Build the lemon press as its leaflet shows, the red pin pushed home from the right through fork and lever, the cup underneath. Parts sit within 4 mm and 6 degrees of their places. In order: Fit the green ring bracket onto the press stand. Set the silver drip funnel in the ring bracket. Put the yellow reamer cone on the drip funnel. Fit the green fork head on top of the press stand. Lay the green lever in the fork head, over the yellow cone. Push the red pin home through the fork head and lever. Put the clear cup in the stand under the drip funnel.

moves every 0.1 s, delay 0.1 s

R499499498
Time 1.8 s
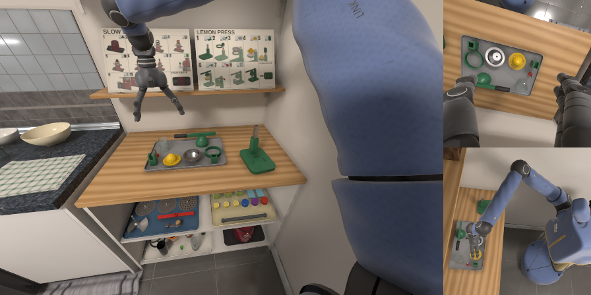C535 R429563403500600500405500470152t500408677i515590678m485590678e529462353

B500502499
B499508495
B499517490
R498498498 B498526485
B498534480
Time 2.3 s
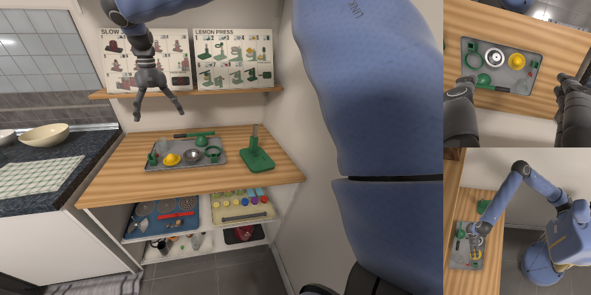C535 R428563403500600499405500470152t500408677i515590678m485590678e527462353

B497542475
B497549471
B496555468
B496561465
B496566462
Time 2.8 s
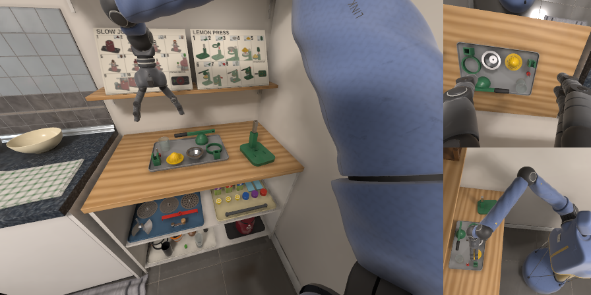C535 R428563403500600499405500470152t500408677i515590678m485590678e528462353

B497569459
B497571458
B496574457
B496574457
B496573457
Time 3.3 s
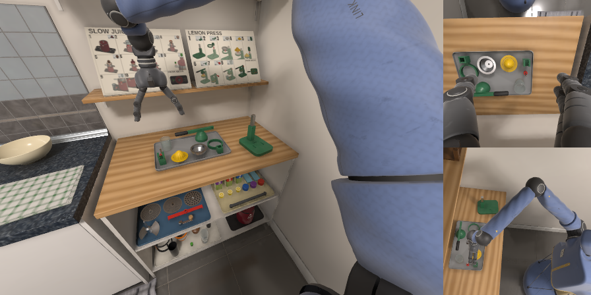C535 R428563403500600499405500470152t500408677i515590678m485590678e529463353

B496571458
B496568460
B497565462
B497560465
B497554469
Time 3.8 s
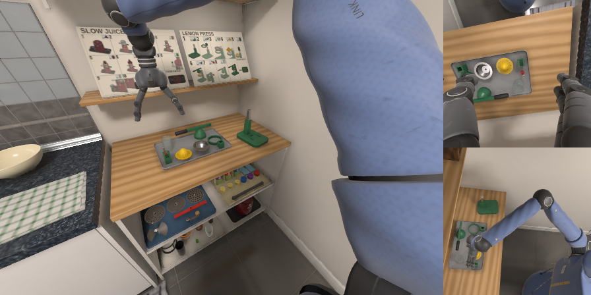C535 R429563404500600499405500470152t500408677i515590678m485590678e529463353

B497547473
B497540477
B498532481
B498523486
B499515491
